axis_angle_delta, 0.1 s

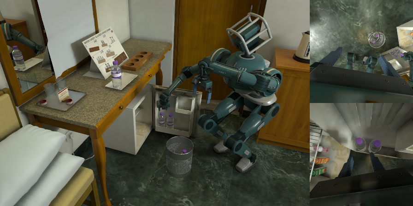R 352 -511 364, -24 -42 -88, -88 47 2, 50. L 474 81 821, 0 0 -100, 0 -100 0, 110. Base. Camera 1378 1048 1580, -44 -73 -53, -85 52 0

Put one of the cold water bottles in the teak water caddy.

right position: -0.8 -0.8 -5.0; rotation: -0.88 0.31 -0.35 3.5
left position: 0.0 0.0 0.0
base: 0.0 0.0 0.0
